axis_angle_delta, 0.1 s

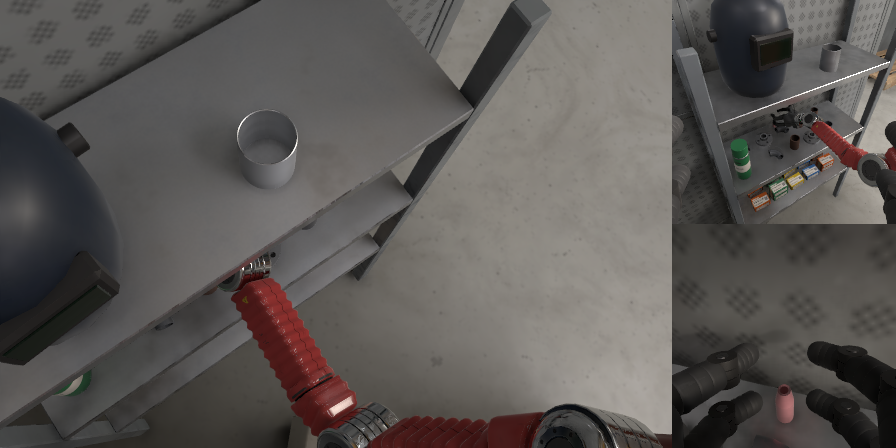R 619 -552 91, 80 -44 -41, -48 -88 0, 31, tips 19 -24 147, 18 23 147, -18 23 147, -18 -23 146. L 449 112 657, 19 -91 -37, -98 -21 0, 126, tips 18 74 147, 18 -74 147, -18 -74 147, -18 74 147. Camera 345 -240 1197, -5 -29 -96, -98 -16 10

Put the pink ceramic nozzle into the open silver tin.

right position: 0.0 0.0 0.0; rotation: 0.09 0.05 -0.99 0.3; gripper: 3.1; thumb: 0.0 0.0 0.0; index: 0.0 0.0 0.0; middle: 0.0 0.0 0.0; ring: 0.0 0.0 0.1
left position: 0.0 0.0 0.0; rotation: -0.11 -0.90 -0.41 0.1
